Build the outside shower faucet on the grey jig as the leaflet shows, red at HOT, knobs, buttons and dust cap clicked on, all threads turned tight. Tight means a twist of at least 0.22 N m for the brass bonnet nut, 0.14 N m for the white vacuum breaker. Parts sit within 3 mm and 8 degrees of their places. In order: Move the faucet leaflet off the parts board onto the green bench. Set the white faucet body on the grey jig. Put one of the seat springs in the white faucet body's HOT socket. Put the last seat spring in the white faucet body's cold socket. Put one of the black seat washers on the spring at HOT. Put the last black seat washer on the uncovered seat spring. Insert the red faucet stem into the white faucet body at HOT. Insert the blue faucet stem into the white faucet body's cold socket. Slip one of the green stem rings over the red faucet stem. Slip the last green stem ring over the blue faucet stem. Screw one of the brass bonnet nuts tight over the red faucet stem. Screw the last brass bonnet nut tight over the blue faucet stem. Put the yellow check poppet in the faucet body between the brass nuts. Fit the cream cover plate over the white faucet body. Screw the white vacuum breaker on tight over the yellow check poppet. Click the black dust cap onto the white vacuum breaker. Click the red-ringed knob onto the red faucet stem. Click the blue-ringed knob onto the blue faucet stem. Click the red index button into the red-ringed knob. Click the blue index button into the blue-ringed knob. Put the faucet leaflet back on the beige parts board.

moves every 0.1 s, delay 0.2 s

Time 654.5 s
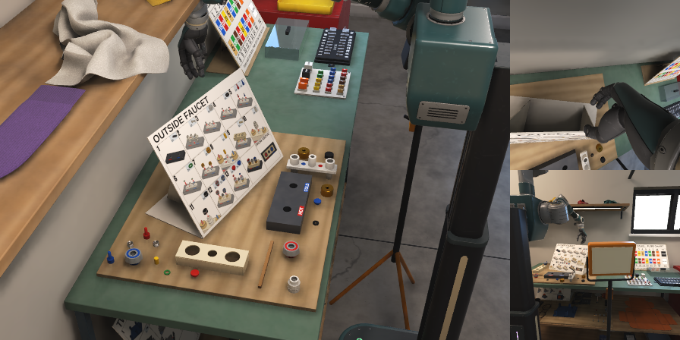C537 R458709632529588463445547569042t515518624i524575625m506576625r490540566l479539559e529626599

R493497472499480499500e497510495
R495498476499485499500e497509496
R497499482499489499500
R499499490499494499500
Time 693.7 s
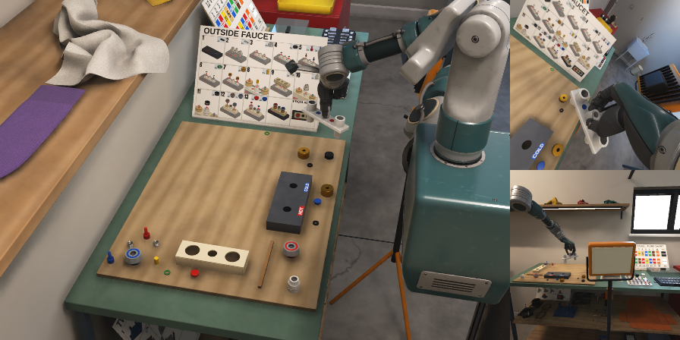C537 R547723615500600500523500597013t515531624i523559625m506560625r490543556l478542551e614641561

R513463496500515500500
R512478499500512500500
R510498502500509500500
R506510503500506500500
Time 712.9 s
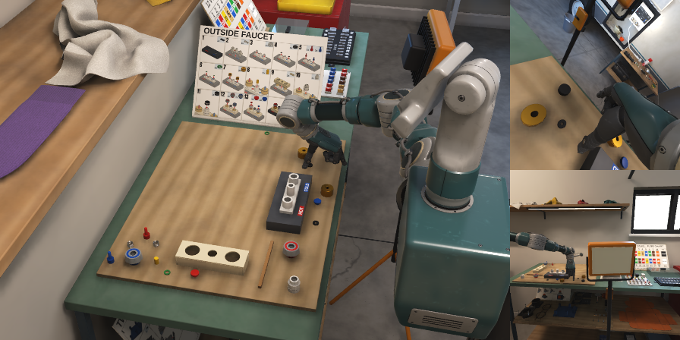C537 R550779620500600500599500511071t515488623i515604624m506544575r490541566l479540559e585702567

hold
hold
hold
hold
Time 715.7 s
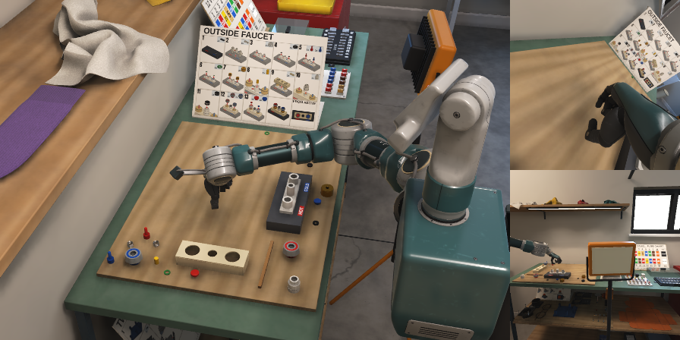C537 R467770570500600500477500597014t517526606i517568607m506544574r490540566l478539560e556715559

R454499472500473500500e475501488
R453499471500473501500e472500486
R453499470500474501500e471500484
R454500470500476501500e469502481
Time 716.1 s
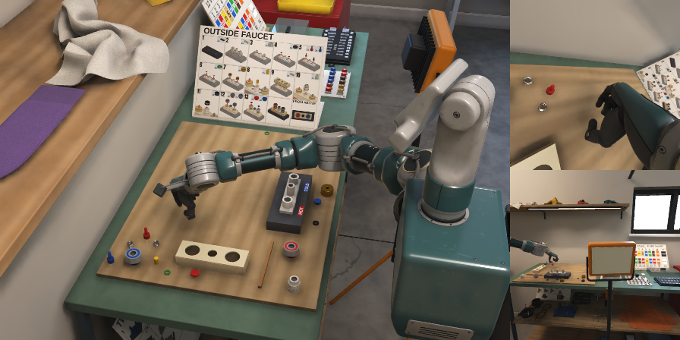C537 R448770559501600500442500582015t517526606i517568607m506544575r490540566l478539560e546716554

R456501473500479501500e469502479
R460503476500482501500e470501478
R466506480500485500500
R473512485500488500500
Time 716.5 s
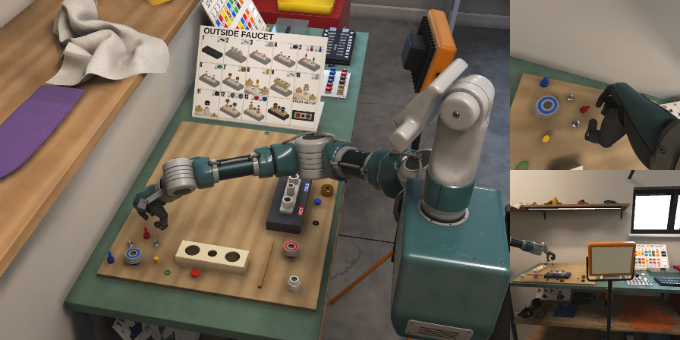C537 R430770548500600500420500560015t517526606i517568607m506544575r490540566l478539560e533716546

R480515491500490501500
R488517496500493501500
R495515499500495501500
R499509499
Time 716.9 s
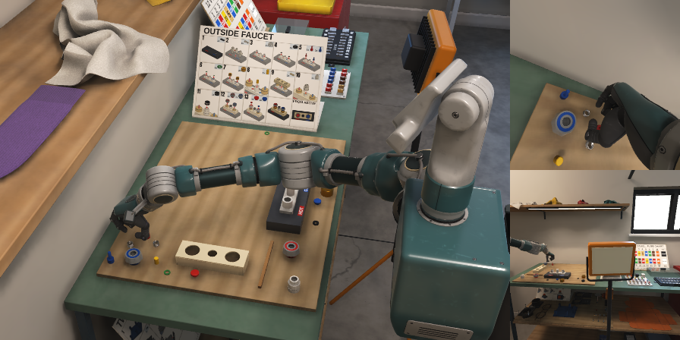C537 R421776543500600500412500548015t517526606i517568607m506544575r490540566l478539560e526717539

hold
R501499499500500500500
hold
hold
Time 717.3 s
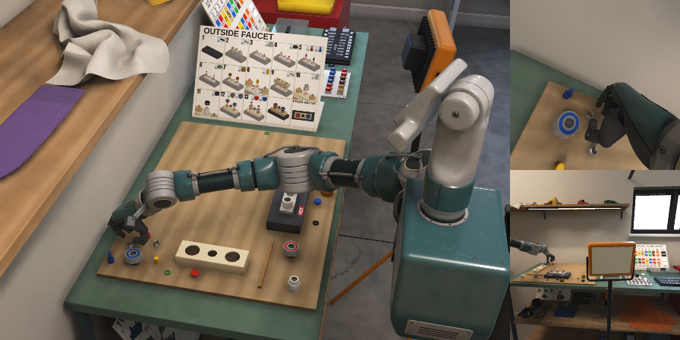C537 R420779544500600500411500546015t517526606i517568607m506544575r490540566l478539560e526718538

hold
R501500499
R500502499
R500503500
R499504500
R500504500
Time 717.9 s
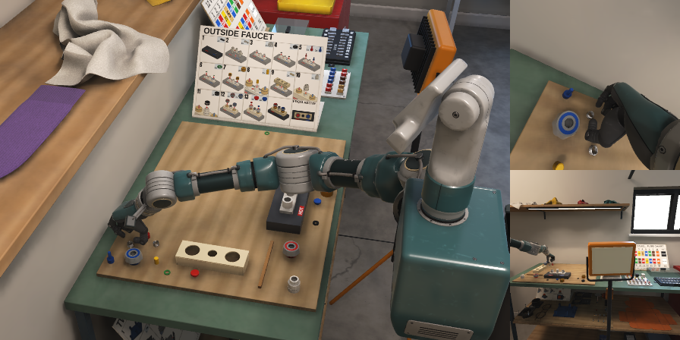C537 R420779544500600500411500546015t517526606i517568607m506544575r490540566l478539560e525719537

R500504500
R500504500
R500504500
R500504499
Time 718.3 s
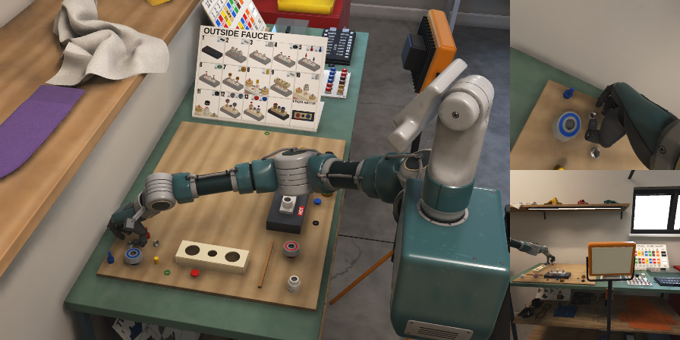C537 R419781544500600500411500546015t517526606i517568607m506544575r490540566l478539560e524719536

R501504499
R501505499
R501505499
R501504499
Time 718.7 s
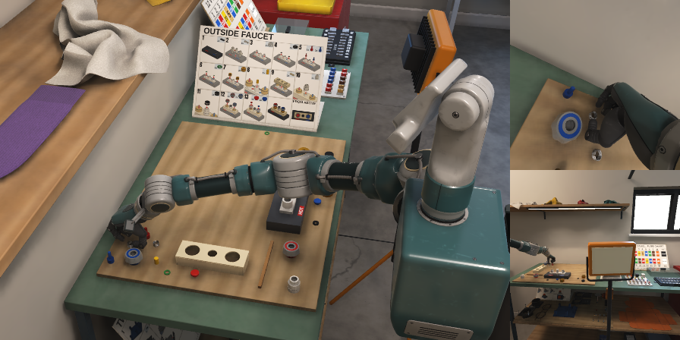C537 R419783545500600500411500546015t517526606i517568607m506544575r490540566l478539560e524720535

R501504499
R502503499
R502504499i500500501
R501499499
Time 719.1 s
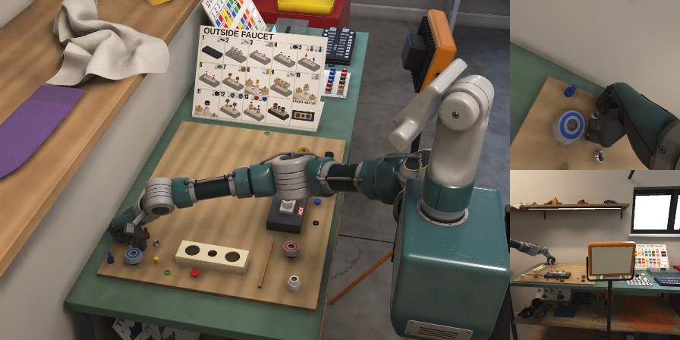C537 R419785545500600500411500546015t517526606i517568607m506544575r490540566l478539560e524720534

hold
hold
hold
hold
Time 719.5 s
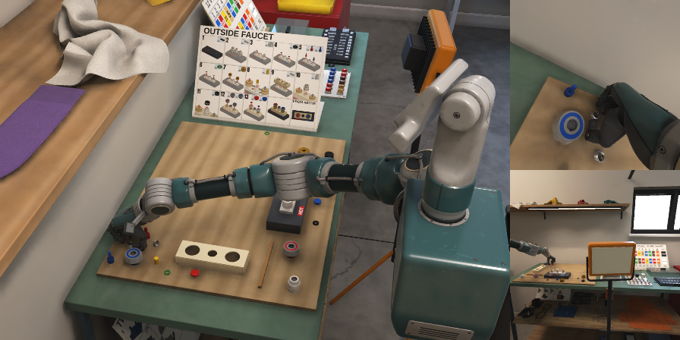C537 R419785545500600500411500546014t517526606i517567607m506544575r490540566l478539560e523720534

hold
R502498498t500505500i500495500
R502496498
Ri501495500
Ri501495500
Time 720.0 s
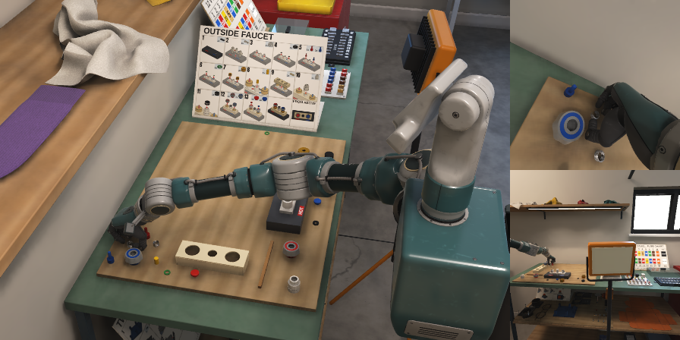C537 R419785545500600500411500546010t517529607i518564608m506544575r490540566l478539560e524720534

R501498499t500501500i500495500
Rt500502500i500495500
Rt500503500i500495500
Rt500501499i500498499m500500499
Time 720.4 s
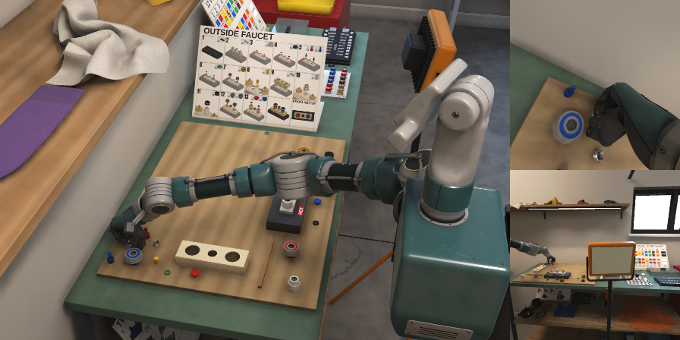C537 R419784545500600500411500546005t517531607i518559608m506544574r490540566l478539560e524720535

Rt501503497i501497497m500500497r500500498l501500498
Rt501505497i501495496r500500497
Rm500500497l501500497
Rt500505498i501493497m500500497r500500497
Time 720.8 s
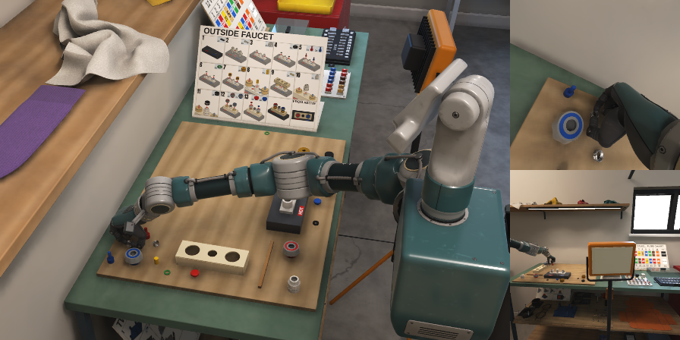C537 R419784545500600500411500546004t518533606i518559608m506544572r490540564l479539558e524720535

Rm500500497r500500497l500500498
R502499499m500500497r500500497l500500498
hold
Rm500500497r500500497l500501498
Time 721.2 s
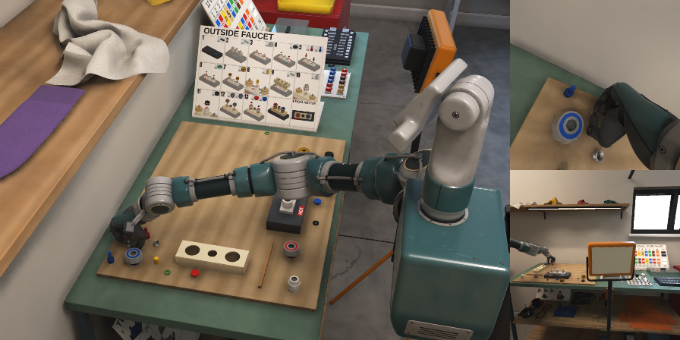C537 R419784545500600500411500546003t518533606i518559608m507544568r490540561l479539555e524720535

hold
Rm500500497r500501497l500501498
hold
R502493499m500501498l500501498
R502484498500502500500r499501499
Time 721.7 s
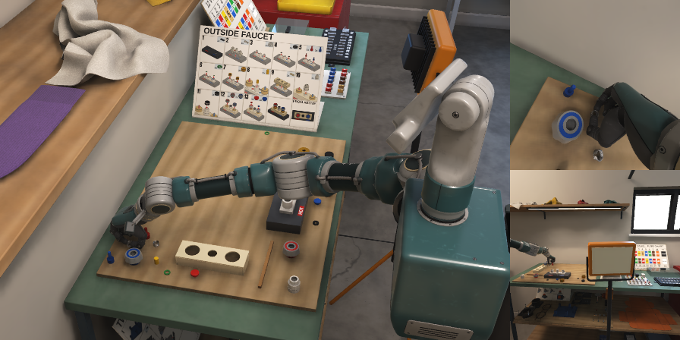C537 R419784545500600500411500546003t518533606i518559608m507544564r490541557l479541553e524720535

R505472499500505500500
R511464499500509500500
R523465501500514501500m500500499r500502499
R537475502500517501500
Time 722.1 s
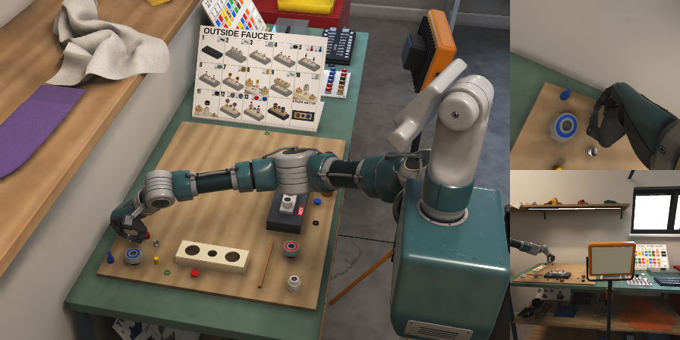C537 R421775545500600500414500551004t518533606i518559608m507545563r490542556l478541551e526718539

R547489504500519500500e528501524
R549499504500520499500e528502520
R548505504500520499500e526504516
R547507504500520499500e526505514
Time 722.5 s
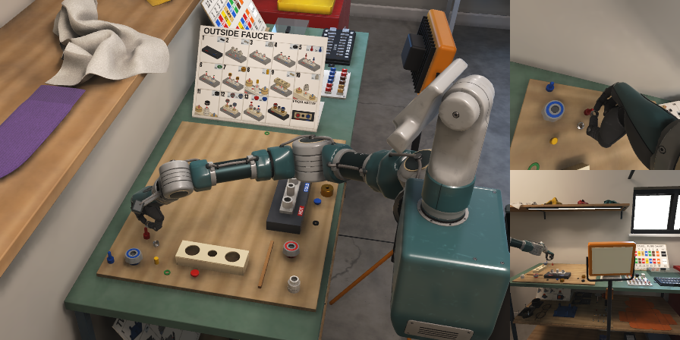C537 R437769547499600500430499571004t518533606i518559608m507545562r490543556l478541551e538717549

R548506506500520500500e527503514
R551504507500521500500
R554504509499520499500
R555502511499518499500
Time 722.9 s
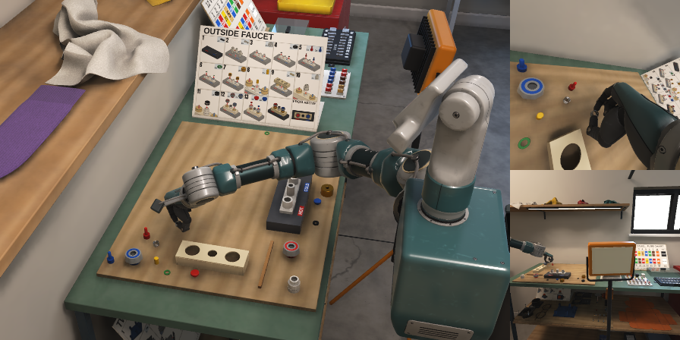C537 R459771550499600501456499590004t518533606i518559608m507545562r490543556l478541551e549719555

R556501514500513499500
R557499515500507499500
R557497517
R556495518
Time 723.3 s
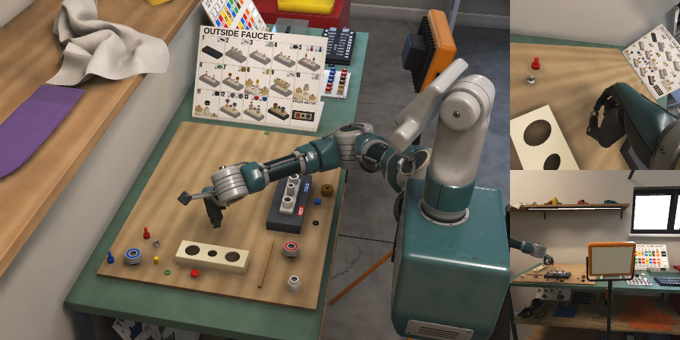C537 R478772556499600501470499595004t518533606i518559608m507545562r490543556l478541551e565716562

R554494517
R551493517
R546493516
R541493514
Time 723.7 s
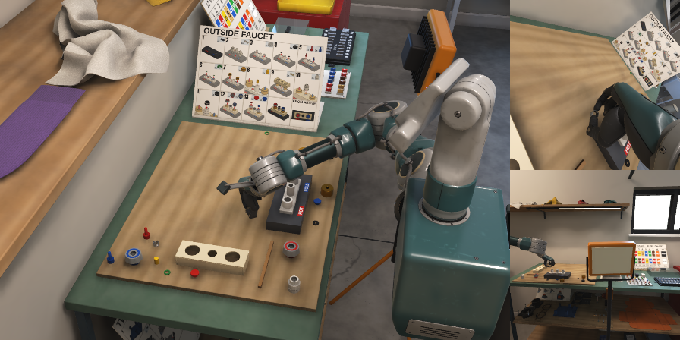C537 R500770564499600501470499595004t518533606i518559608m507545562r490543556l478541551e585703568

R536494511
R531495510
R525496509
R520497507
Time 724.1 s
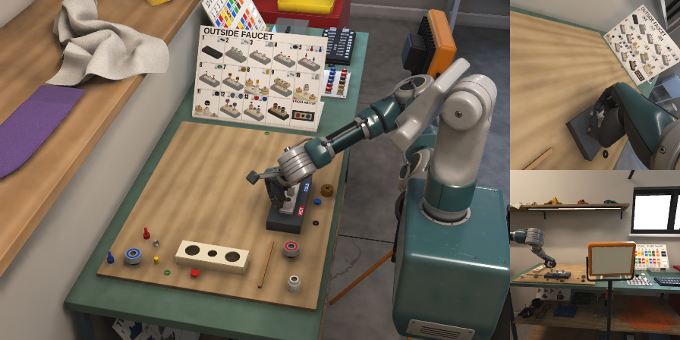C537 R515767569499600501470499595004t518533606i518559608m507545562r490543556l478541551e597688568

R514498504t499505498i502492496
hold
hold
hold
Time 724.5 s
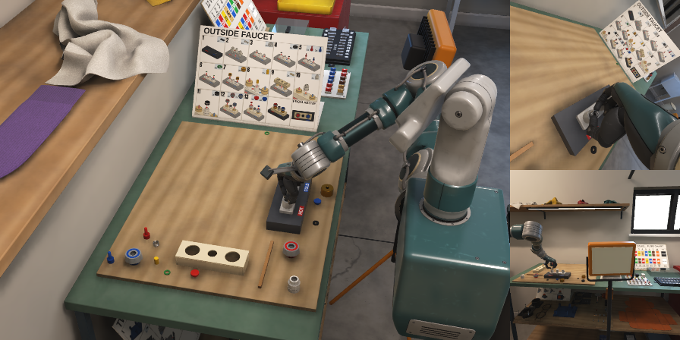C537 R520767572500600500470499595004t517533606i519559608m507545562r490543556l478541551e601682568

hold
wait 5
R500500499
hold
hold
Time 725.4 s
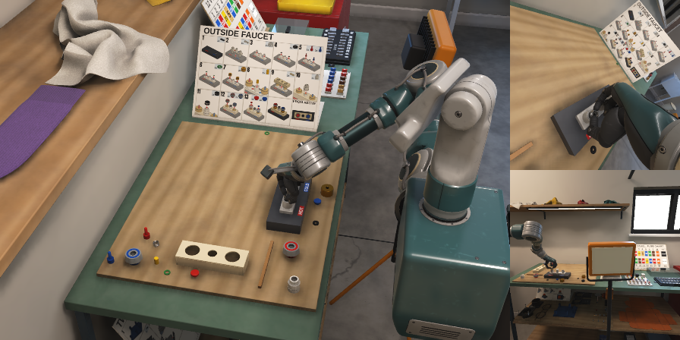C537 R520767572500600500470500595004t517533606i519559608m507545562r490543556l478541551e601682568

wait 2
R502500499
R503502500
R503503500
R501503499
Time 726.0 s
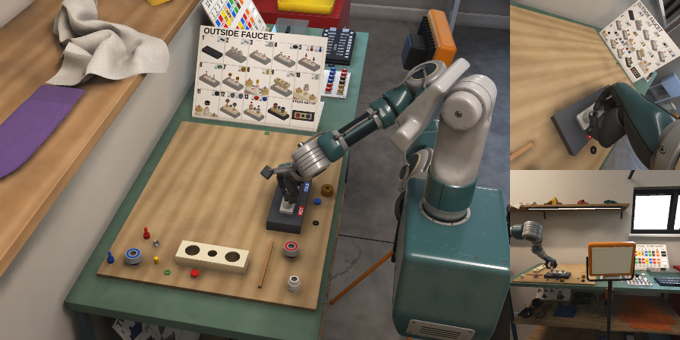C537 R520767572500600500470500595004t517533606i519559608m507545562r490543556l478541551e601682568

R501502499
R501503499
R501503499t501504498
R500503498
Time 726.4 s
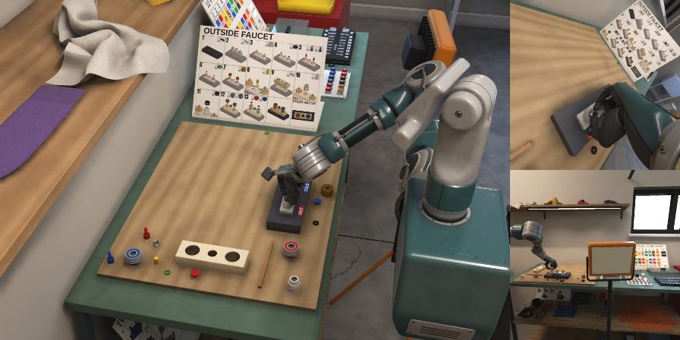C537 R521769572500600501470499595004t517533606i519559608m507545562r490543556l478541551e601682568

R500503498
hold
R501499499
hold
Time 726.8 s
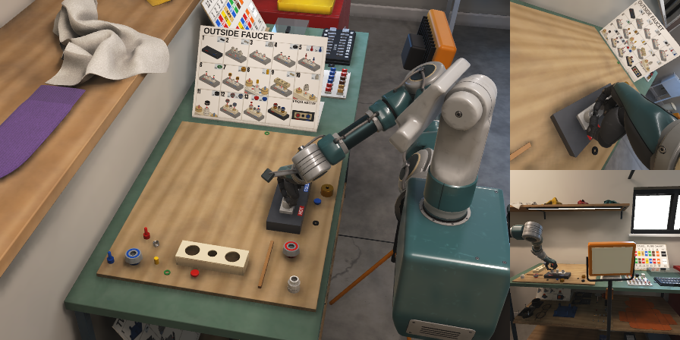C537 R521770572500600501470499595004t518533607i519558608m507545562r490543556l478541551e600683568

hold
R500500498
hold
hold
Ri500494496
